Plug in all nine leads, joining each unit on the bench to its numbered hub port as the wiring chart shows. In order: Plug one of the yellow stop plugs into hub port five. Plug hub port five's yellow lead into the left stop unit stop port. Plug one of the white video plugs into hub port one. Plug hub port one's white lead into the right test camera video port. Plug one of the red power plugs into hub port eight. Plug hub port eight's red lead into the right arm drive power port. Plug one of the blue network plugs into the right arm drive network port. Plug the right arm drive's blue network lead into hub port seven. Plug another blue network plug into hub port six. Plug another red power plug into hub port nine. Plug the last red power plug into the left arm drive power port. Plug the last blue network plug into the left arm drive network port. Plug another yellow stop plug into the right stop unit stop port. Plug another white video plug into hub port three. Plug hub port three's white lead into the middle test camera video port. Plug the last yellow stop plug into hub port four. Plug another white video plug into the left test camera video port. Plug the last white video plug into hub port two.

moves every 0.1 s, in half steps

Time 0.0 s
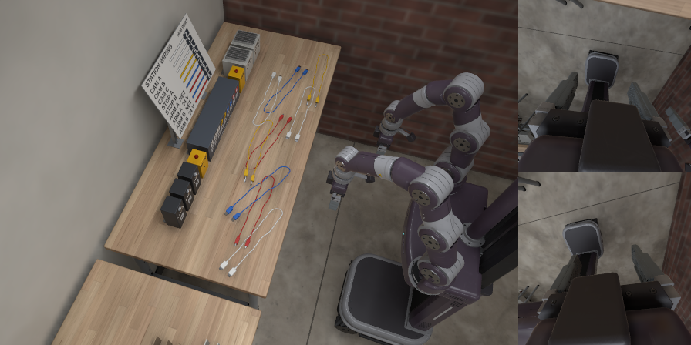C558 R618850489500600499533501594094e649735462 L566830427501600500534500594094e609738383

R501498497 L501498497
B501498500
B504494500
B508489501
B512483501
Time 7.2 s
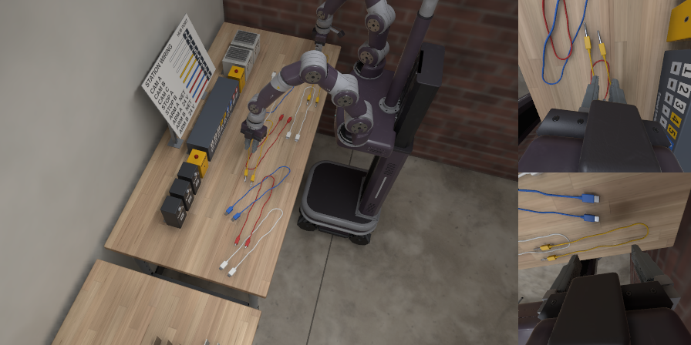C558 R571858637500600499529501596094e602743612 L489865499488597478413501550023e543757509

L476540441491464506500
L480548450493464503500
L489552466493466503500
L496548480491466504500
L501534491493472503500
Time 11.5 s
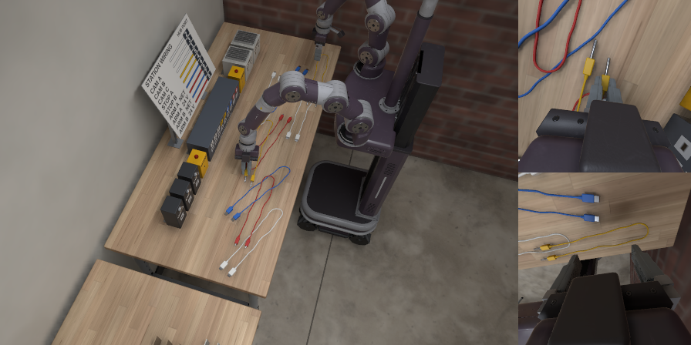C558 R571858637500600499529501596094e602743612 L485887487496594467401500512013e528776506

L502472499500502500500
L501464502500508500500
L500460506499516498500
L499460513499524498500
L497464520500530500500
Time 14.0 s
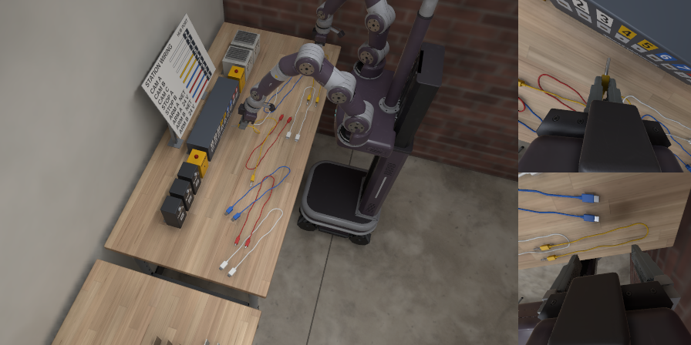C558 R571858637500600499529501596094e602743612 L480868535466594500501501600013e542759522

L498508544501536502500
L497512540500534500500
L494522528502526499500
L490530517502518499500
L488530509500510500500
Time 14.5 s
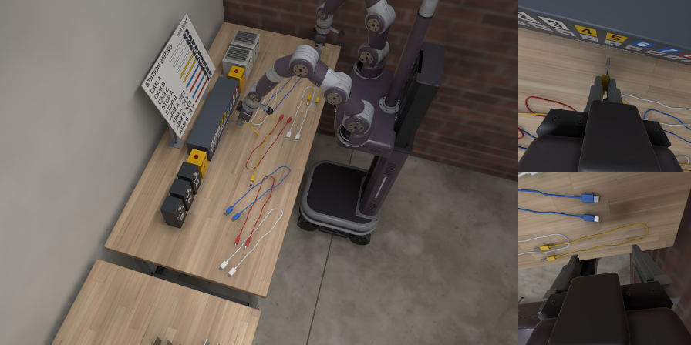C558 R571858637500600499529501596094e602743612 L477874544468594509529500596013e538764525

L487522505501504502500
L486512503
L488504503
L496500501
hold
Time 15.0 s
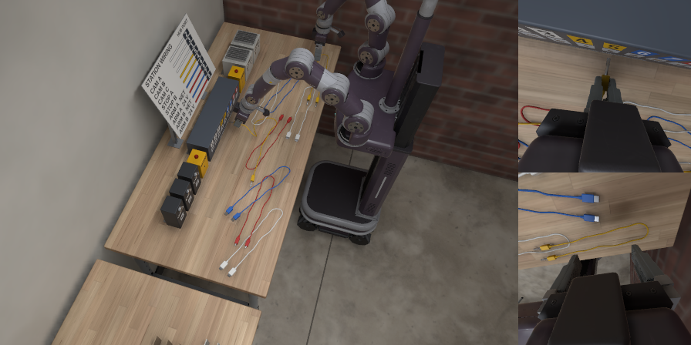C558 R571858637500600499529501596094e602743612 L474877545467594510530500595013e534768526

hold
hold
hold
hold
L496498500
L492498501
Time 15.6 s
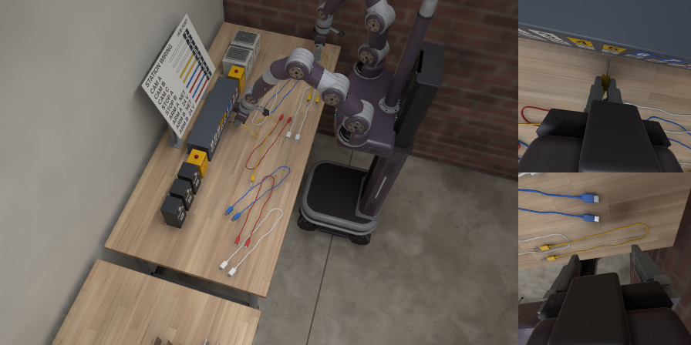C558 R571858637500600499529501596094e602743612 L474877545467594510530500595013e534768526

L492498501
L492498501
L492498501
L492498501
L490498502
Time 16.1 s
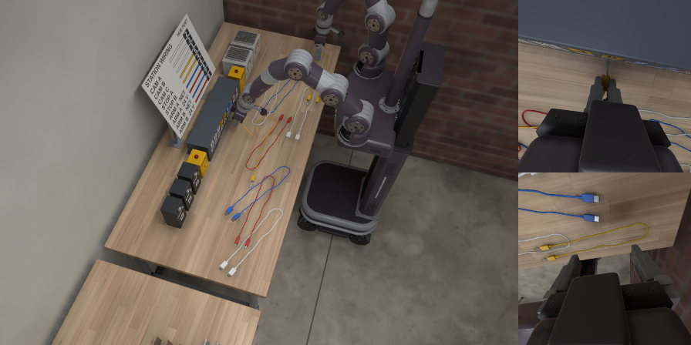C558 R571858637500600499529501596094e602743612 L471877546468594510531500595013e533769526

L488498503
L486500503
L487500501
L490500502
L488500503
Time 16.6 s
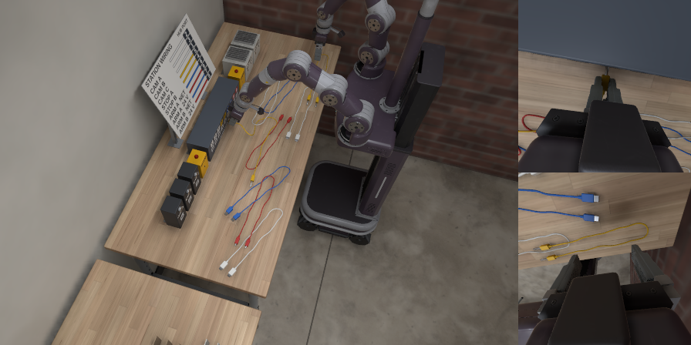C558 R571858637500600499529501596094e602743612 L468877547467594510530500595013e532771526

L487500501
L487500501
L484500502
L480500504
L476500505501498504500
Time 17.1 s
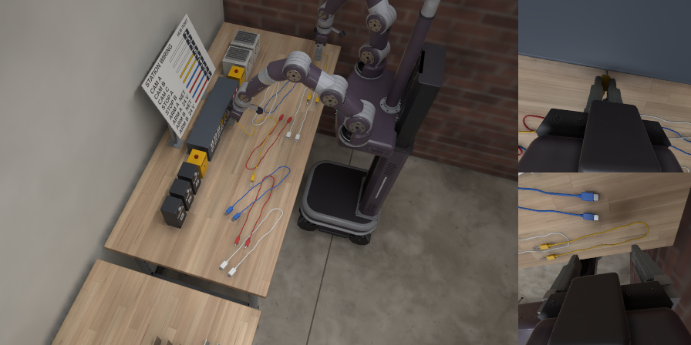C558 R572858637500600499529501596094e602743612 L468877547469594510531500595013e531772526

L470500506
L466500507500500506500
L494502500501500502500
L497500499501500502500
L497500499501500502500
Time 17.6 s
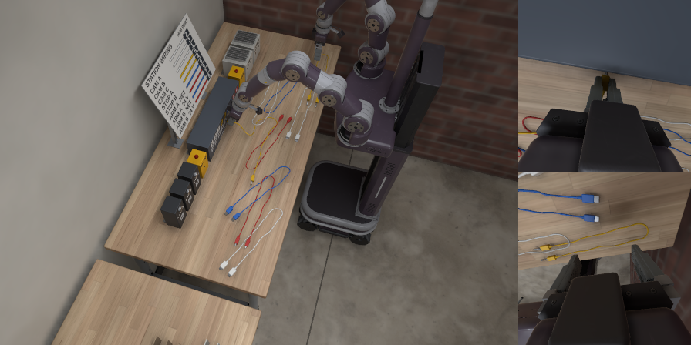C558 R570858637500600499529501596094e602743612 L467877547468594510531500595013e531772526

hold
hold
hold
L502498499501500504500
L507498497
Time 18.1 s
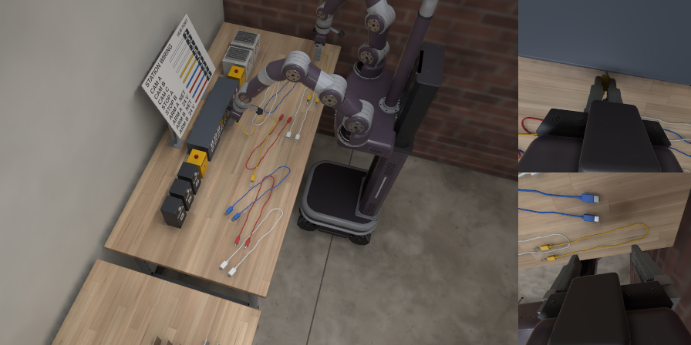C558 R571858637500600499529501596094e602743612 L467877547467594511531500595013e531772526

L509498496
hold
hold
hold
L504496499499498498500
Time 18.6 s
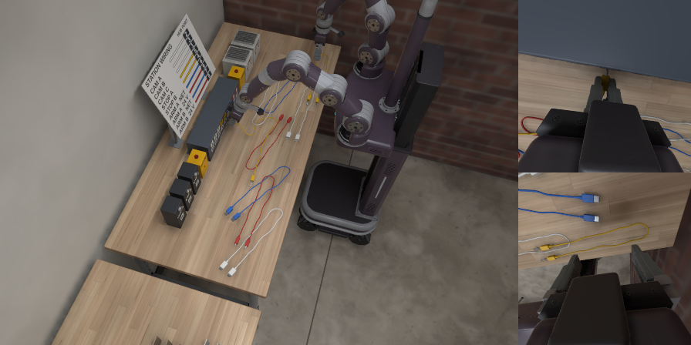C558 R571858637500600499529501596094e602743612 L468877547466594511531500595013e532771526

L504496499498498494500
L503496497498498494500
L497498499499498496500
L494498500
L488500503
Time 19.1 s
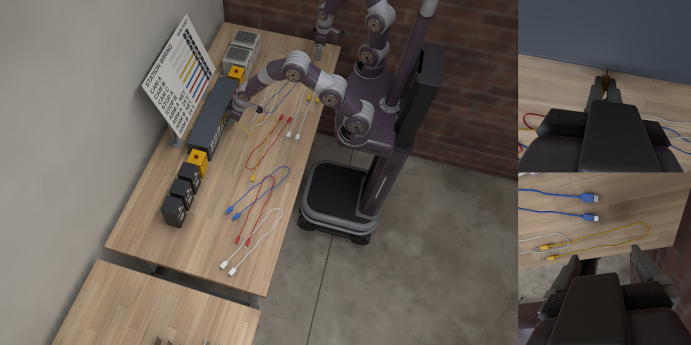C558 R571858637500600499529501596094e602743612 L468877547470595509530500595013e531772527

L484500502501498502500
L480500504
L474500506
L470500505501500504500
L466500507
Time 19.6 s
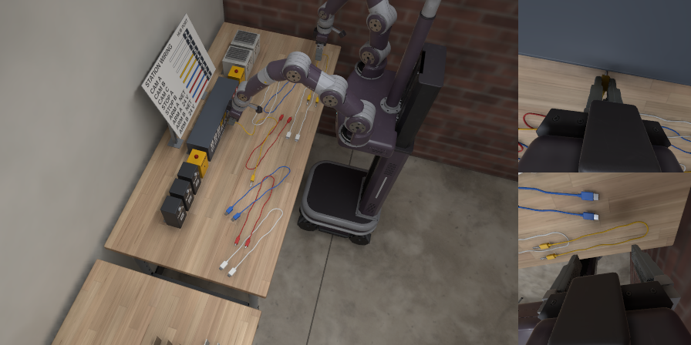C558 R572858637500600499529501596094e602743612 L468877547471595509530500595013e531773527

L496502500500500500500
hold
hold
hold
hold
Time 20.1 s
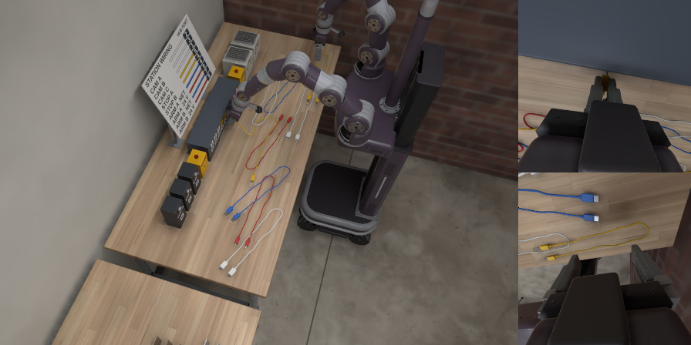C558 R571858637500600499529501596094e602743612 L468877547471595509530500595013e531772527

hold
L500502500
L506502498
L507502497
hold
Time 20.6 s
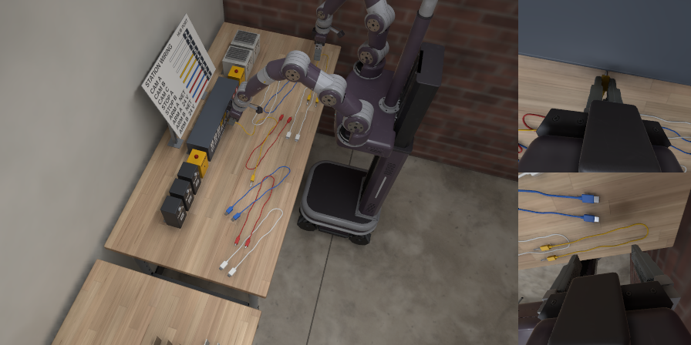C558 R570858637500600499529501596094e602743612 L468877547470595509530500595013e531772526

hold
hold
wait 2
L504504499
L499504498500500500500
L496504500
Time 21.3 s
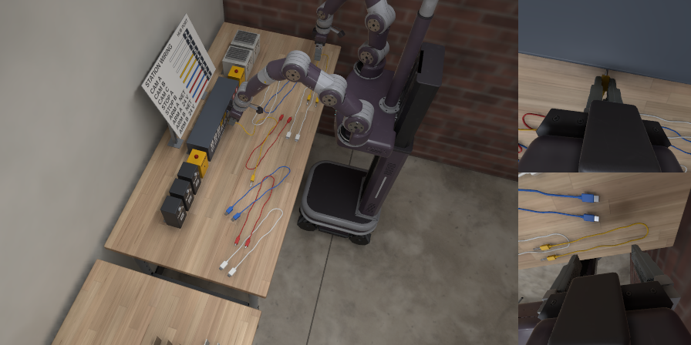C558 R571858637500600499529501596094e602743612 L468877547470595510530500595013e531772526

L490502502
L488504503
L486504503
L482504503501498502500
L476504505
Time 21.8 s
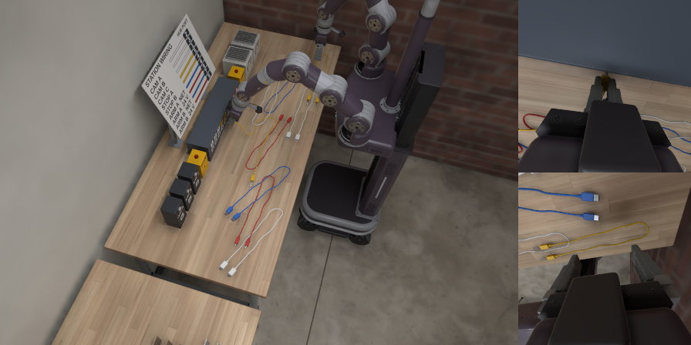C558 R571858637500600499529501596094e602743612 L467877547471595509530500595013e531773527

L474504506501500504500
L471504507
L473504507
L478502504
L476502505
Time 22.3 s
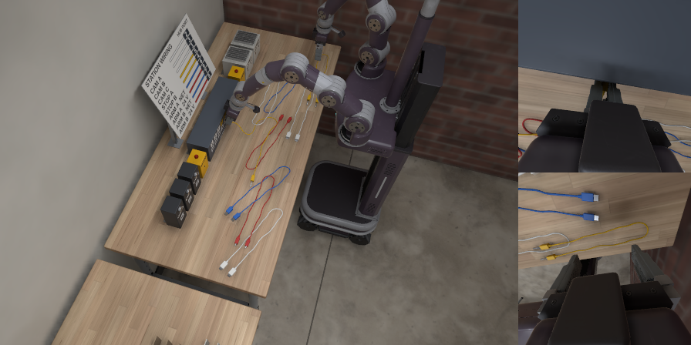C558 R571858637500600499529501596094e602743612 L465877548470595510530500595013e529775527

L471502507
L467502509
L494504500501500502500
hold
hold
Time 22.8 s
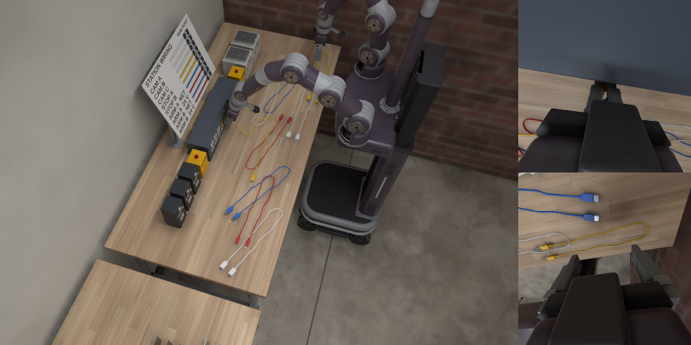C558 R571858637500600499529501596094e602743612 L465877548470595510530500595013e530774527

hold
hold
hold
L497502499500498504500
L504502499
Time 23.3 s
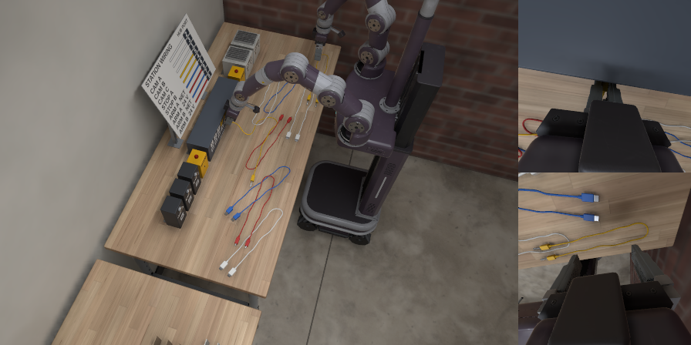C558 R571858637500600499529501596094e602743612 L465877548470595509530500595013e530774527

L506502498
hold
hold
L504498499500500500500
hold
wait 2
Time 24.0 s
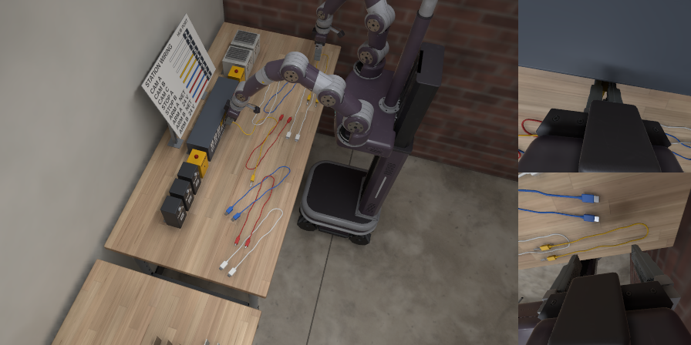C558 R571858637500600499529501596094e602743612 L465877548468594509530500596013e530773527

L504498499500500500510
L504498499500500500509
hold
hold
hold
hold
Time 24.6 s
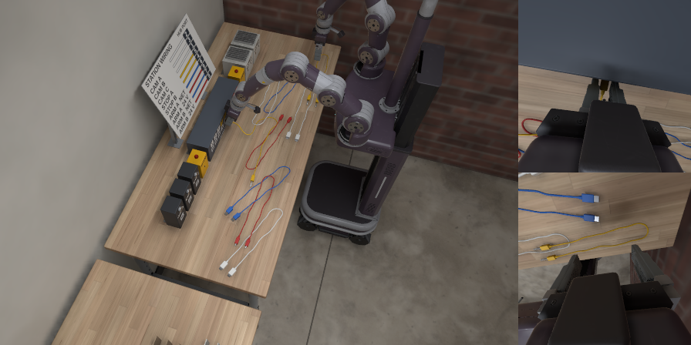C558 R571858637500600499529501596094e602743612 L465877548468594509530500596022e530773527

L505488496
L510476492500498500500
L516466481502492499500
L520462470502484499503
L522468459500474500500
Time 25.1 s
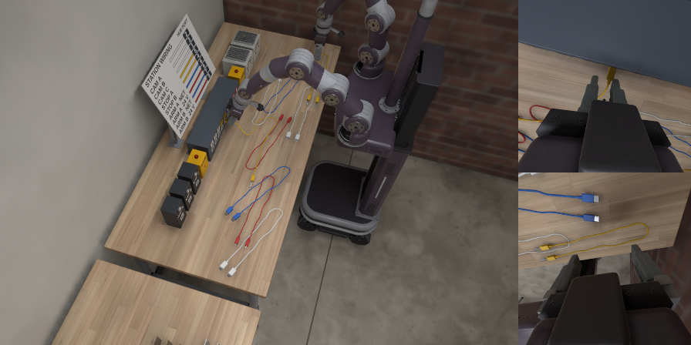C558 R571858637500600499529501596094e602743612 L468871544468594508523500597025e534767525

L523478450498468501500
L521486444499466498500
L520492442499464498500
L522496442500464500500
L523496444500464500500
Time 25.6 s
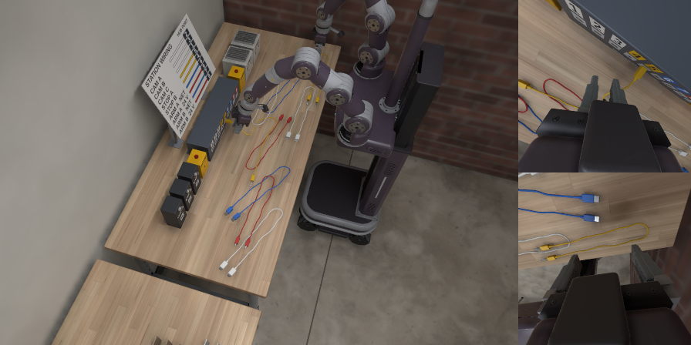C558 R571858637500600499529501596094e602743612 L473867530467594498491499600025e539762520

L523498444498464501500
L522500442498464501500
L522500442500464500500
L523500444500464500500
L523500444498464501500
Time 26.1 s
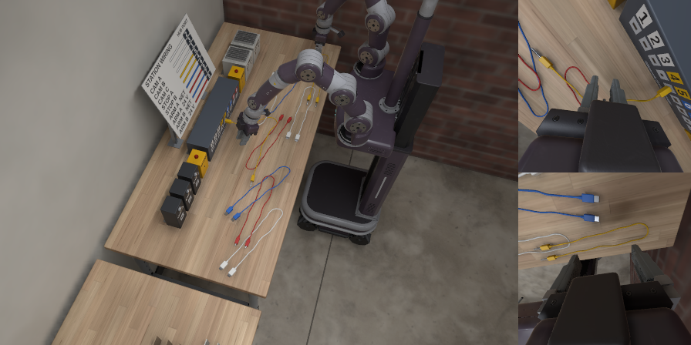C558 R571858637500600499529501596094e602743612 L480868513470594486455499589025e541759515

L525500443498464501500
L523500444500464500500
L524502445500464500500
L524502445498466501500
L525504445497466499500
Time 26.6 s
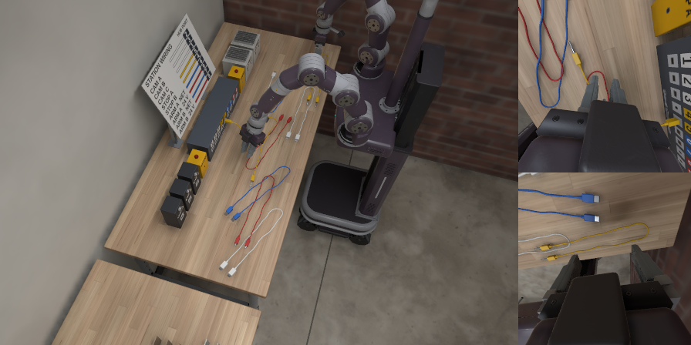C558 R571858637500600499529501596094e602743612 L485868498476594477430499571025e542759509

L524508447500464500500
L524514447500464500500
L523520450500464500500
L521528455498466501500
L515538468498466501500
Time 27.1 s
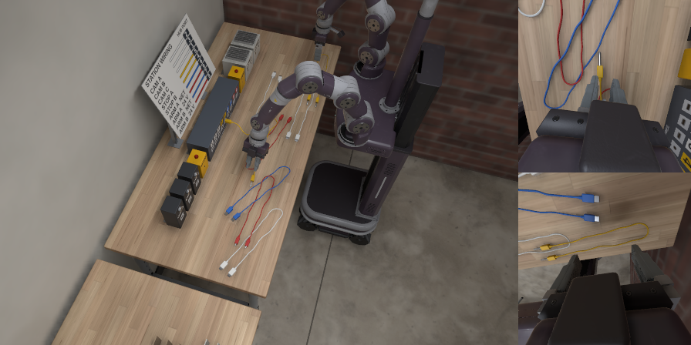C558 R571858637500600499529501596094e602743612 L492875484486594470408500540025e540762504

L513544480500466500500
L509536490500472500500
L506522498498482501500
L503510501498490501500
hold
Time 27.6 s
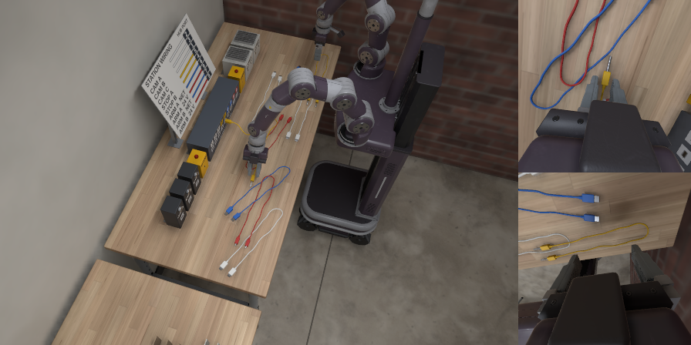C558 R571858637500600499529501596094e602743612 L493882482493594467402500521025e535769503

hold
L502498499
L499502498500506500500
L496506495500510500500
L496506495500508500500
L499508496
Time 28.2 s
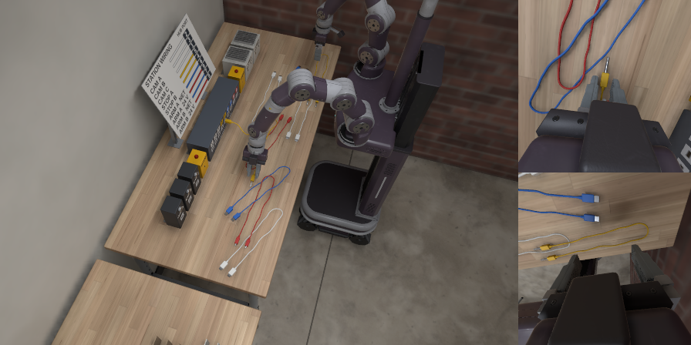C558 R571858637500600499529501596094e602743612 L492883481491594467403500526025e534770502

L502510499
L502510499
L502508499
L502508499
L503508501
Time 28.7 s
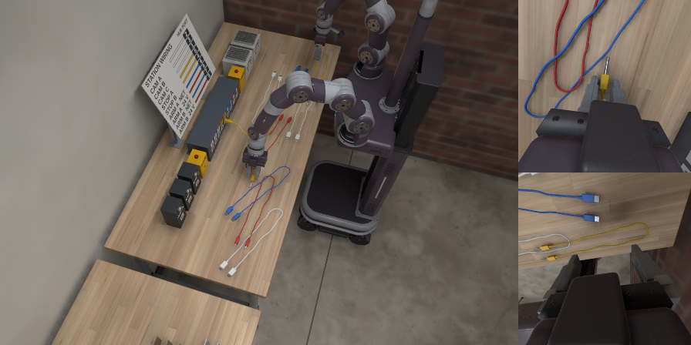C558 R571858637500600499529501596094e602743612 L492887481491594467404500526025e533772502

L503510501
L502510499
L502498499
hold
hold
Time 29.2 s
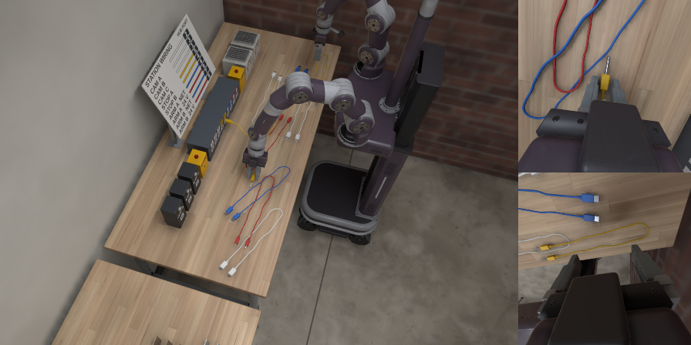C558 R571858637500600499529501596094e602743612 L492888481491594467404500526025e532773502

hold
hold
hold
L500498500
L500496500500502500475
hold
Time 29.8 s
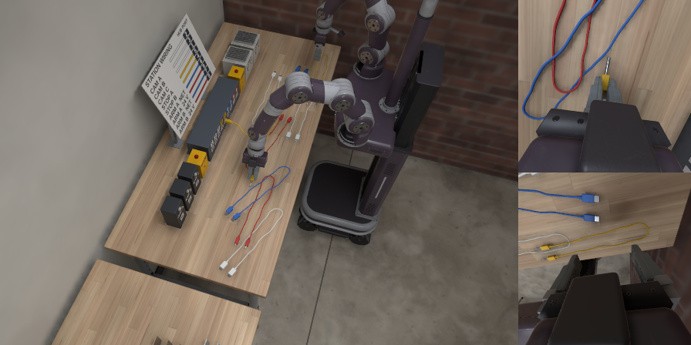C558 R571858637500600499529501596094e602743612 L492888481491594467404500527013e532773502

hold
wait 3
L502486499
L502474499
L500468500500506500500
L500468500500516500500
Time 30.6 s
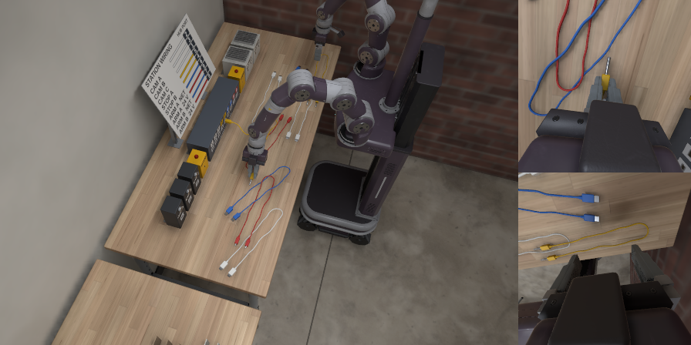C558 R571858637500600499529501596094e602743612 L492883481490594468404500529013e535769502

L496470501500524500500
L492470501500530500500
L487470501500534500500
L487474501500534500500
L481474501500534500500
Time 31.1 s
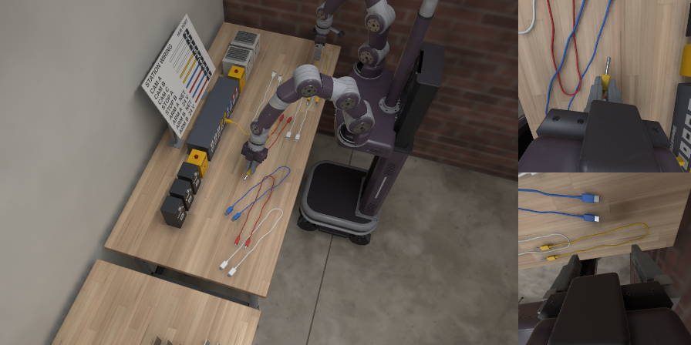C558 R571858637500600499529501596094e602743612 L489876481482594471415500553013e539763501

L478476500500534500500
L476480499500534500500
L476482499500534500500
L475484501500534500500
L472486500500534500500
